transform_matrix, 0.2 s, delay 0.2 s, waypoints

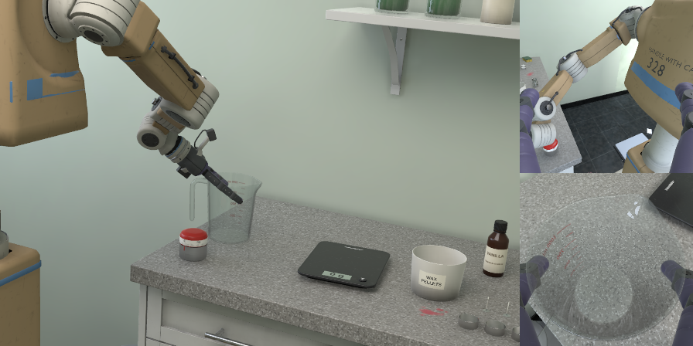R 535 -275 1029, 53 -58 -62, -74 -67 0, 109, tips 0 -64 147, 0 62 148. L 348 85 1436, -49 -87 -7, -87 48 14, 126, tips 0 75 146, 0 -74 147. Camera -1045 -1055 1567, 88 39 -27, 42 -90 7
right matrix: 0.409 -0.744 0.529 0.535 -0.459 -0.669 -0.585 -0.275 0.789 -0.003 -0.615 1.029; gripper: 0.109; thumb: 0.000 -0.064 0.147; index: 0.000 0.062 0.148
left matrix: 0.089 -0.865 -0.494 0.348 -0.129 0.481 -0.867 0.085 0.988 0.140 -0.069 1.436; gripper: 0.126; thumb: 0.000 0.075 0.146; index: 0.000 -0.074 0.147

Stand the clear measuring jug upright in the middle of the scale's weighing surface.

right matrix: 0.400 -0.745 0.534 0.535 -0.451 -0.667 -0.593 -0.275 0.798 -0.004 -0.603 1.033; gripper: 0.095; thumb: 0.000 -0.051 0.148; index: 0.000 0.042 0.150
left matrix: 0.087 -0.865 -0.494 0.348 -0.129 0.481 -0.867 0.085 0.988 0.140 -0.070 1.436
